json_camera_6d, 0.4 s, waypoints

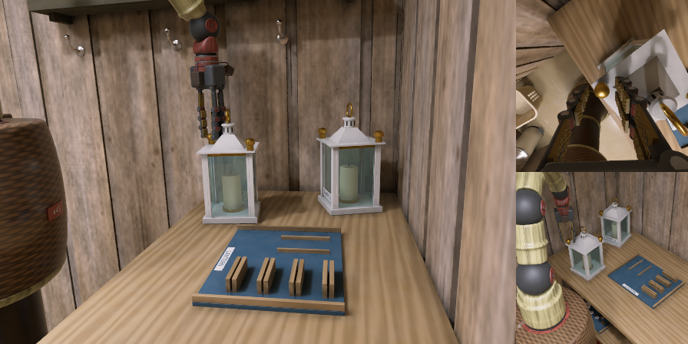R -132 -115 1132, 4 97 22, 76 12 -63, 44. Base. Camera 365, -4 -97 -22
{"arm": {"position": [-0.132, -0.115, 1.132], "rotation": [0.644, -0.194, 0.740, 0.764, 0.117, -0.634], "gripper": 0.044}, "base": [0.000, 0.000, 0.000]}

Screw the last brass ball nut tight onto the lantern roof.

{"arm": {"position": [-0.141, -0.192, 1.110], "rotation": [0.644, -0.194, 0.740, 0.765, 0.117, -0.634], "gripper": 0.044}, "base": [0.000, 0.000, 0.000]}
